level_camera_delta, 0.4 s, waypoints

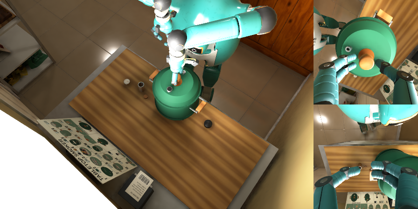R -23 914 755, 0 100 -1, 79 -1 -62, 22, tips 0 -20 130, 12 18 130, -12 19 131. L 31 910 560, 0 100 0, -24 0 -97, 44, tips 0 31 145, 12 -30 146, -12 -30 146. Base. Camera 2087, -6 90 42, 100 6 0

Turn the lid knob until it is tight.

R500501500500500500499t500500500i500500500m500500500 L500501500500397500493t500496500i500503500m500504500 B500500500
